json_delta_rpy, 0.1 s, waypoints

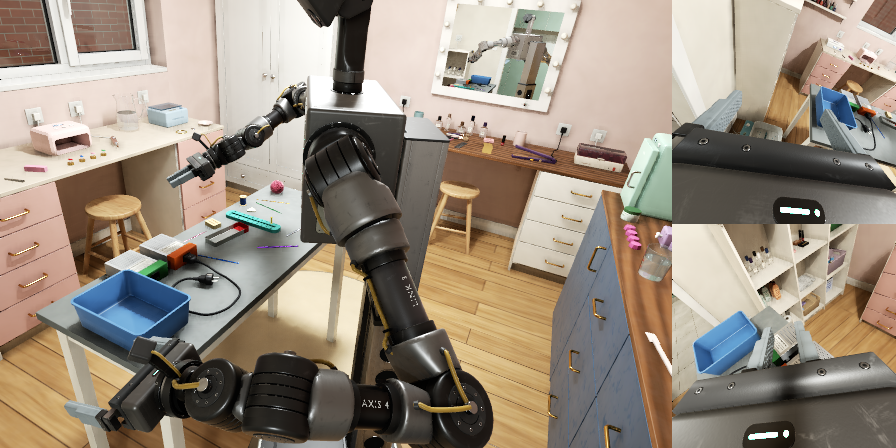R 529 -341 276, 79 46 -41, 49 -87 -4, 30. L 393 456 315, 85 -43 -31, -42 -90 9, 110. Base. Camera 139 906 811, -9 -88 -46, -99 6 8

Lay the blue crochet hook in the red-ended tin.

{"right": {"position": {"x": -17.4, "y": -21.7, "z": -72.3}, "rotation": {"roll": -3.3, "pitch": 4.8, "yaw": -13.2}}, "left": {"position": {"x": 0.3, "y": 0.4, "z": -0.4}, "rotation": {"roll": 0.6, "pitch": 0.3, "yaw": 0.1}}}
